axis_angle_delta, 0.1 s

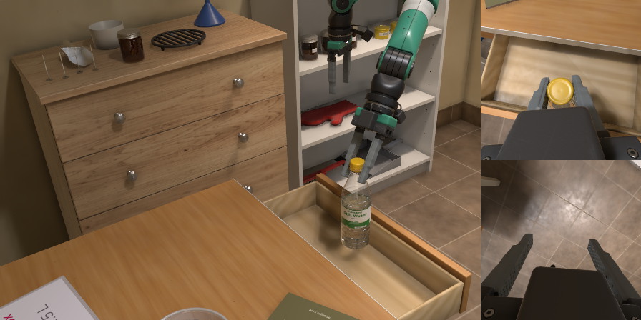R 276 11 861, 0 0 -100, 0 -100 0, 80. L 20 458 865, 10 56 -82, 99 -17 1, 31. Base. Camera -391 1366 1480, 54 -68 -50, -81 -58 -8

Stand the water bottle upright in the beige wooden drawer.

right position: 0.0 0.0 0.0
left position: -1.4 -1.9 -3.5; rotation: -0.56 0.35 0.75 1.1; gripper: 0.0
base: 0.0 0.0 0.0
